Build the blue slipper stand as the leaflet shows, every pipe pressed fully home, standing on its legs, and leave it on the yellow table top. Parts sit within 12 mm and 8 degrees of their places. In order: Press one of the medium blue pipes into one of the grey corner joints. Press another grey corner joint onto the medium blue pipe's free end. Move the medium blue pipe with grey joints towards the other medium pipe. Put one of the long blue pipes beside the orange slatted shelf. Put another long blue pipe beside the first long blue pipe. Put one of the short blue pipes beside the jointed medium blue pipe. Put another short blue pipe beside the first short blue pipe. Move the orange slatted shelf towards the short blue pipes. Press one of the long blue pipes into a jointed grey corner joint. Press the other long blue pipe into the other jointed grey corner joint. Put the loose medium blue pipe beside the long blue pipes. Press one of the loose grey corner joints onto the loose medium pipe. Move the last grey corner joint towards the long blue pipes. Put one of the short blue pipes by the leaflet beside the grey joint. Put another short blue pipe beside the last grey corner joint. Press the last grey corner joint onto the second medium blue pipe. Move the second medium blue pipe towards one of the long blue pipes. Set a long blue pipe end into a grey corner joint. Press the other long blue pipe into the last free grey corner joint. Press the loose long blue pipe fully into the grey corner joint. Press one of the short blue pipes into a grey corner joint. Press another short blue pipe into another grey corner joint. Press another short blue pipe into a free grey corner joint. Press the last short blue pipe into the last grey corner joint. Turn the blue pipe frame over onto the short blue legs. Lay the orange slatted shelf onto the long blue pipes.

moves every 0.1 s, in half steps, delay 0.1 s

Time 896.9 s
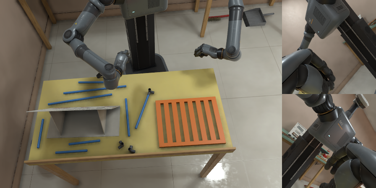C560 R462768463522577560527436572030t517524623i526570625m506570624r487540567e394739482 L572789485448582523575557466000t516457622i524445625m506448625r487459561e615714533

hold
hold
hold
hold
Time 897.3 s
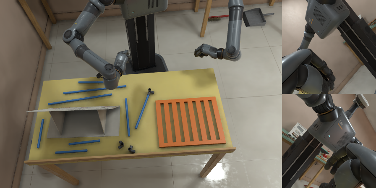C560 R462768463522577560527436572030t517524623i526570625m506570624r487540567e394739482 L572789485448582523575557466000t516457622i524445625m506448625r487459561e615714533

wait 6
Lm500502499
hold
hold
hold
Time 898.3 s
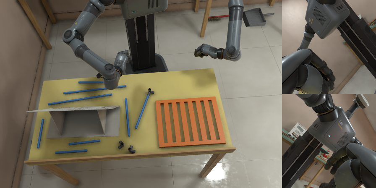C560 R462768463522577560527436572030t517524623i526570625m506570624r487540567e394739482 L572789485448582523575557466000t516457622i524446625m506448625r487459561e615714533

hold
hold
hold
hold
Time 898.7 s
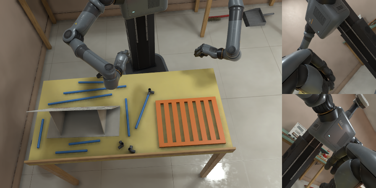C560 R462768463522577560527436572030t517524623i526570625m506570624r487540567e394739482 L572789485448582523575557466000t516457622i524446625m506448625r487459561e615714533

hold
hold
hold
Lm500501499
hold
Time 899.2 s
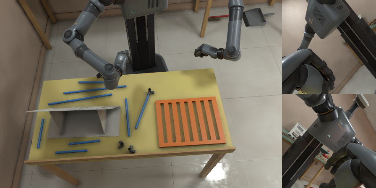C560 R462768463522577560527436572030t517524623i526570625m506570624r487540567e394739482 L572789485448582523575557466000t516457622i524446625m506448625r487459561e615714533

hold
hold
hold
hold
hold
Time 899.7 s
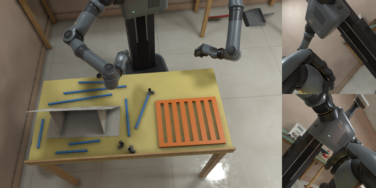C560 R462768463522577560527436572030t517524623i526570625m506570624r487540567e394739482 L572789485448582523575557466000t516457622i524446625m506448625r487459561e615714533

hold
hold
hold
hold
hold
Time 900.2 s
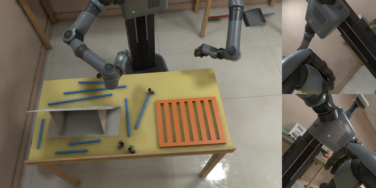C560 R462768463522577560527436572030t517524623i526570625m506570624r487540567e394739482 L572789485448582523575557466000t516457622i524446625m506448625r487459561e615714533

hold
hold
hold
hold
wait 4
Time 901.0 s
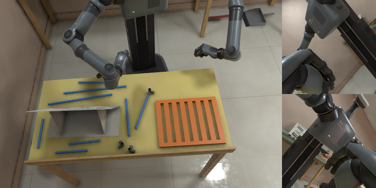C560 R462768463522577560527436572030t517524623i526570625m506570624r487540567e394739482 L572789485448582523575557466000t516457622i524446625m506448625r487459561e615714533

hold
hold
hold
hold
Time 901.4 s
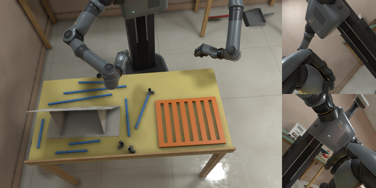C560 R462768463522577560527436572030t517524623i526570625m506570624r487540567e394739482 L572789485448582523575557466000t516457622i524446625m506448625r487459561e615714533

hold
hold
hold
hold
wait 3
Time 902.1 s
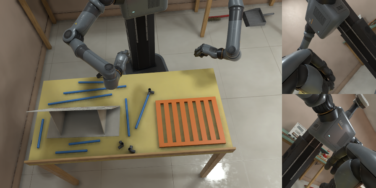C560 R462768463522577560527436572030t517524623i526570625m506570624r487540567e394739482 L572789485448582523575557466000t516457622i524446625m506448625r487459561e615714533

L509498492500498503500
L522496485502496504500t499503500i500499500m500498500r500500501e499516499
L539494468503490508500t499513502i501491501m500489501r500501503e496532496
L556492456503486511500t499522501i501486500m500482500r500501505e489546485
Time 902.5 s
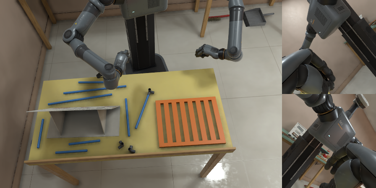C560 R462768463522577560527436572030t517524623i526570625m506570624r487540567e394739482 L576788482446581522574559468000t515458622i524445625m506447625r487459562e614718532

L561494453506482511500t500520501i501486500m500483500e485550481
L557496457509476508500i501490500m500488500r500500503e485546484
L541498469510470504500t501505500m500495500e496534499
L526500480510468498500t501501500e505516521
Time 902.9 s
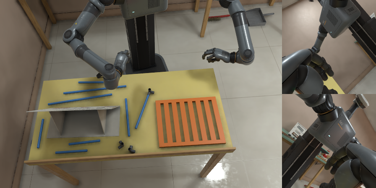C560 R462768463522577560527436572030t517524623i526570625m506570624r487540567e394739482 L588787472437576517574565483034t515479623i526429625m506428625r487460567e612727529

L514504491510466495500e515508540
L511504494509464492500e519506554
L510504495511464491500t501499501e519504557
L508504497512466492500e515502559
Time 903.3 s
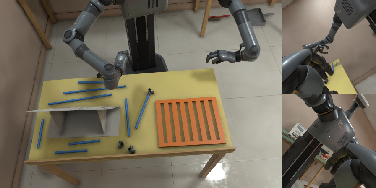C560 R462768463522577560527436572030t517524623i526570625m506570624r487540567e394739482 L591788470437577507578562508035t516480623i526428625m506427625r487460567e615728539

L508504497511466494500t501499500e513502555
L507504495509464492500e512500556
L507502495509464492500e510500555
L508502497512464492500e507498555
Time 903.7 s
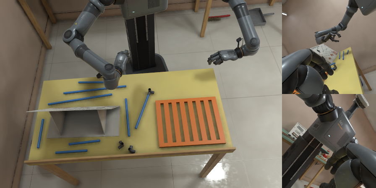C560 R462768463522577560527436572030t517524623i526570625m506570624r487540567e394739482 L592789468441581498576556533034t517478624i526428625m506427625r487460567e617729551

L507504495512464492500e506498551
L507504495509466492500e503498551
L507504495509466492500e503494545
L507504495511464494500e501492544
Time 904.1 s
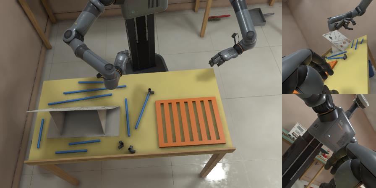C560 R462768463522577560527436572030t517524623i526570625m506570624r487540567e394739482 L594790467447585491567548557034t517478624i526428625m506427625r487460567e618728562

L507504495511464494500e500492543
L507504495511466491500e499488540
L505504494511466491500e499486534
L507502493509464492500e500476527
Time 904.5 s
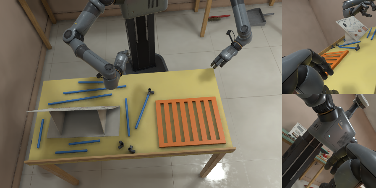C560 R462768463522577560527436572030t517524623i526570625m506570624r487540567e394739482 L596791466456589486552538576034t517478624i526428625m506427625r487460567e618725570

L507502493509464492500
L505504494511466491500
L505504494512466492500
L507504493511466491500
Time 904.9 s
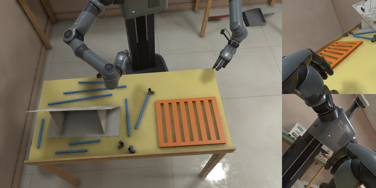C560 R462768463522577560527436572030t517524623i526570625m506570624r487540567e394739482 L598792464465592483532529590034t517478624i526428625m506427625r487460567e619715572

L504502496508474494500
L503502497504480496500
L504502498504484496500
L505502497505484497500
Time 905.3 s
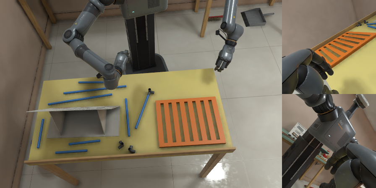C560 R462768463522577560527436572030t517524623i526570625m506570624r487540567e394739482 L599793463472595483515522596034t517478624i526428625m506427625r487460567e619706570

L504500496505486497500
L500500497503488497500
L499502499503488497500e501510511
L500502500504488498500
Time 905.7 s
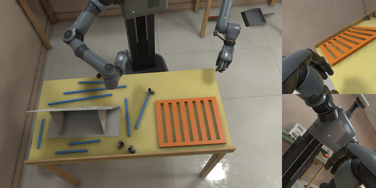C560 R462768463522577560527436572030t517524623i526570625m506570624r487540567e394739482 L599793462476596484506518598034t517478624i526428625m506427625r487460567e618706570

L503500497504488498500
L503504497504486498500
L504504496504480496500e500542521
L505504494509472492500
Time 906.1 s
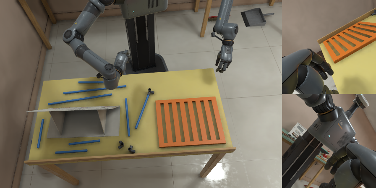C560 R462768463522577560527436572030t517524623i526570625m506570624r487540567e394739482 L600794462480597485496515599034t517478624i526428625m506427625r487460567e618711573

L508504494512466492500
L506502490511464491500
L505504491511466491500
L505502491509466492500
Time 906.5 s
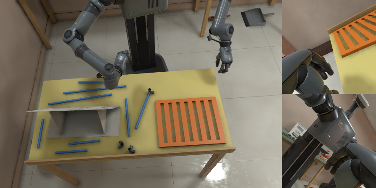C560 R462768463522577560527436572030t517524623i526570625m506570624r487540567e394739482 L602795460489599489472508596034t517478624i526428625m506427625r487460567e618721573

L507506493512466492500
L505506491512466492500
L505504491511468491500
L504504493509472492500
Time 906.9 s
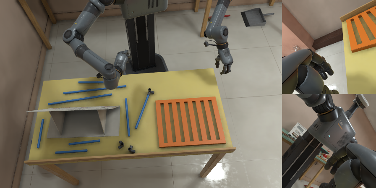C560 R462768463522577560527436572030t517524623i526570625m506570624r487540567e394739482 L603796459496600495449502586034t517478624i526428625m506427625r487460567e617731568

L503502494507478495500
L503502497505486497500
hold
L500500500
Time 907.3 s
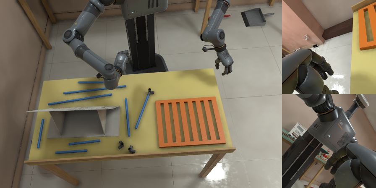C560 R462768463522577560527436572030t517524623i526570625m506570624r487540567e394739482 L604796458500600500438500578034t517478624i526428625m506427625r487460567e616734564

L499500501500500500500
hold
L500500500
hold
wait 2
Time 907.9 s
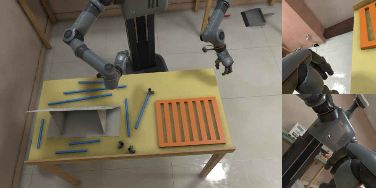C560 R462768463522577560527436572030t517524623i526570625m506570624r487540567e394739482 L604796458500600500437500578034t517478624i526428625m506427625r487460567e616735564

hold
hold
hold
hold
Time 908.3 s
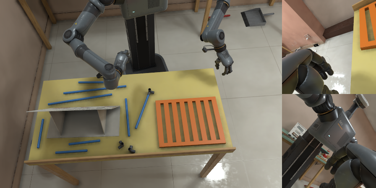C560 R462768463522577560527436572030t517524623i526570625m506570624r487540567e394739482 L604796458500600500438500578034t517478624i526428625m506427625r487460567e616735564

hold
hold
hold
hold
hold
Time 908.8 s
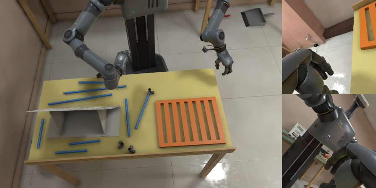C560 R462768463522577560527436572030t517524623i526570625m506570624r487540567e394739482 L604796458500600500438500578034t517478624i526428625m506427625r487460567e616735564

hold
hold
hold
hold
hold
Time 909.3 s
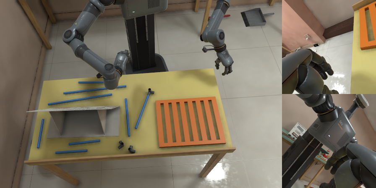C560 R462768463522577560527436572030t517524623i526570625m506570624r487540567e394739482 L604796458500600500438500578034t517478624i526428625m506427625r487460567e616735564

hold
hold
hold
hold
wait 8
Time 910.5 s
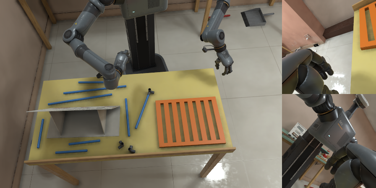C560 R462768463522577560527436572030t517524623i526570625m506570624r487540567e394739482 L604796458500600500438500578034t517478624i526428625m506427625r487460567e616735564

hold
hold
hold
hold
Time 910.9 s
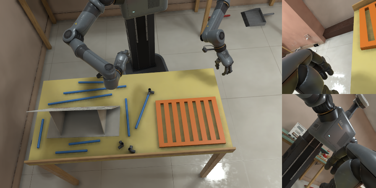C560 R462768463522577560527436572030t517524623i526570625m506570624r487540567e394739482 L604796458500600500438500578034t517478624i526428625m506427625r487460567e616735564

hold
hold
hold
hold
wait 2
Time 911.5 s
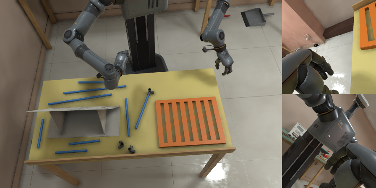C560 R462768463522577560527436572030t517524623i526570625m506570624r487540567e394739482 L604796458500600500438500578034t517478624i526428625m506427625r487460567e616735564

hold
hold
hold
hold
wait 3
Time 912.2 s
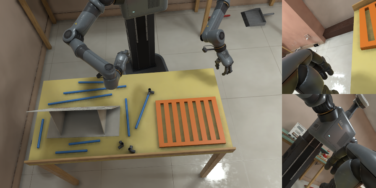C560 R462768463522577560527436572030t517524623i526570625m506570624r487540567e394739482 L604796458500600500438500578034t517478624i526428625m506427625r487460567e616735564

hold
hold
hold
hold
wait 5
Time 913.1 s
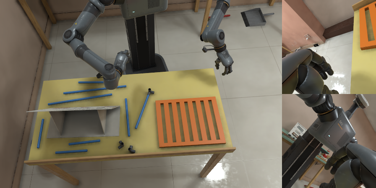C560 R462768463522577560527436572030t517524623i526570625m506570624r487540567e394739482 L604796458500600500438500578034t517478624i526428625m506427625r487460567e616735564

hold
hold
hold
hold
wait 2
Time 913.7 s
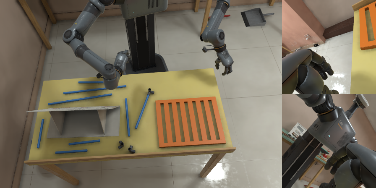C560 R462768463522577560527436572030t517524623i526570625m506570624r487540567e394739482 L604796458500600500438500578034t517478624i526428625m506427625r487460567e616735564

hold
hold
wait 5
L497498500500502500500
L494494497499508499500
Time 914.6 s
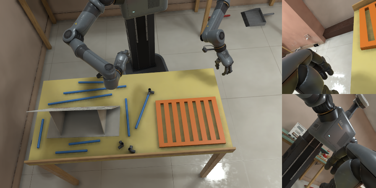C560 R462768463522577560527436572030t517524623i526570625m506570624r487540567e394739482 L604796458500600500438500578034t517478624i526428625m506427625r487460567e616734564

L486486495499516499500
L480480493496524499500
L475476491496530499500
L475474491496532499500
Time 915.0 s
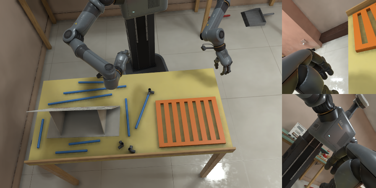C560 R462768463522577560527436572030t517524623i526570625m506570624r487540567e394739482 L601793457501600498449502586034t517478624i526428625m506427625r487460567e617731565

L472472489496534499500
L471472490494534497500
L471472490494534497500
L471474490496534499500
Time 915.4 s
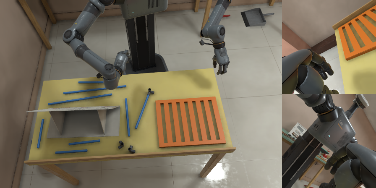C560 R462768463522577560527436572030t517524623i526570625m506570624r487540567e394739482 L595787454502600494472506596034t517478624i526428625m506427625r487460567e618726566

L474478490494534500500
L474482490494534500500
L472486489494534500500
L472490489496534502500
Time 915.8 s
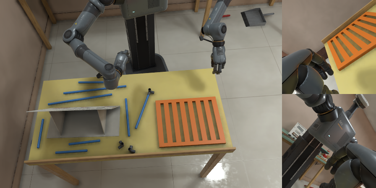C560 R462768463522577560527436572030t517524623i526570625m506570624r487540567e394739482 L589783452500599490498510599034t517478624i526428625m506427625r487460567e619722565

L474492490496534502500
L474492490494536500500
L474494490494536500500
L474494490495534503500
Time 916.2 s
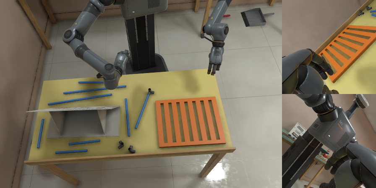C560 R462768463522577560527436572030t517524623i526570625m506570624r487540567e394739482 L583781450497599487524514596034t517478624i526428625m506427625r487460567e619719562

L475494491496530502500
L478494491496526502500
L484496494499518501500
L493498496499510501500
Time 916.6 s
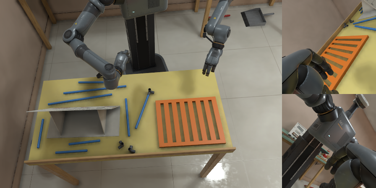C560 R462768463522577560527436572030t517524623i526570625m506570624r487540567e394739482 L578780448492599485544517588034t517478624i526428625m506427625r487460567e619718559

L497498500500506500500
hold
L500500500
hold
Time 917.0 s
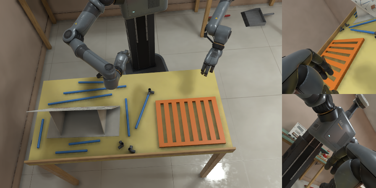C560 R462768463522577560527436572030t517524623i526570625m506570624r487540567e394739482 L577780447492599485547517587034t517478624i526428625m506427625r487460567e619718559

hold
L499500501500504500500
L496502504501508499500
L493504507501516496500
L492506509501524496500
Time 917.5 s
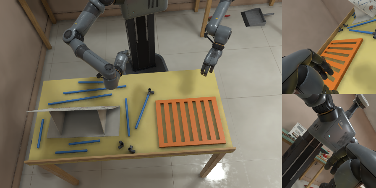C560 R462768463522577560527436572030t517524623i526570625m506570624r487540567e394739482 L576780448492599486551516585034t517478624i526428625m506427625r487460567e619718558

L489508512504530496500
L487508515504534496500e499500483
L485510516504536496500
L487510515505536494500
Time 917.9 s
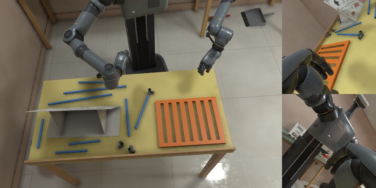C560 R462768463522577560527436572030t517524623i526570625m506570624r487540567e394739482 L574782451493599489569513571034t517478624i526428625m506427625r487460567e619718555

L485510516505536494500
L485508514505536494500
L485508514504536496500
L487510515504538496500
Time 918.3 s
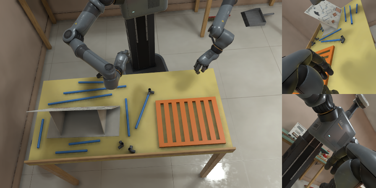C560 R462768463522577560527436572030t517524623i526570625m506570624r487540567e394739482 L571784454495600494587507550034t517478624i526428625m506427625r487460567e618722550

L487510515504536493500
L484508515504534493500
L487508515505532494500
L489508512504528496500
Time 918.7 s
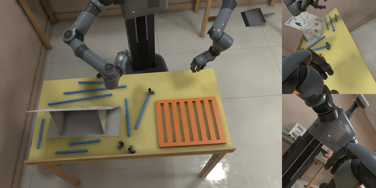C560 R462768463522577560527436572030t517524623i526570625m506570624r487540567e394739482 L568786458498600498597502525034t517478624i526428625m506427625r487460567e617726545

L493506507503520497500
L495504506501512499500
hold
hold
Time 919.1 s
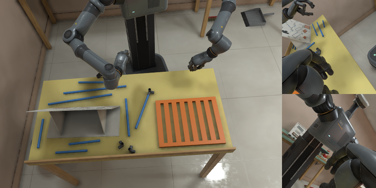C560 R462768463522577560527436572030t517524623i526570625m506570624r487540567e394739482 L567787459500600500599500512034t517478624i526428625m506427625r487460567e616727543

hold
L506494505500500497500
L514486515501502493500
L527474527502502489500
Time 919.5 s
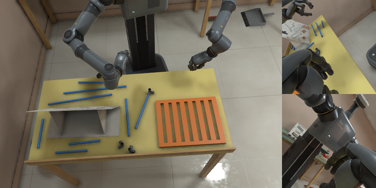C560 R462768463522577560527436572030t517524623i526570625m506570624r487540567e394739482 L568786461502600500599498511034t517478624i526428625m506427625r487460567e617725544

L540462539502502483500
L550452550502502480500
Re499500501 L554446556503504479500e510428549
L557448559503504476500
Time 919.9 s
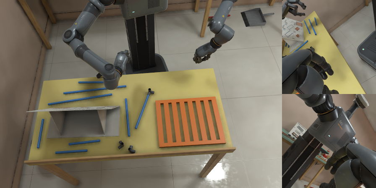C560 R462768463522577560527436572030t517524623i526570625m506570624r487540567e394739482 L579777471516599501598484509034t517478624i526428625m506427625r487460567e619713553

L560452559503504473500
L563464562504504474500
L566476564504504471500
L568486568504502471500
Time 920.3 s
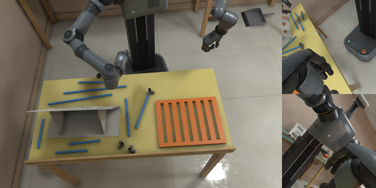C560 R462768463522577560527436572030t517524623i526570625m506570624r487540567e394739482 L593768484536593502593464506034t517478624i526428625m506427625r487460567e618697566

L566494567503504470500
L562500563503504473500
L553500552502504477500
L537498536501502484500
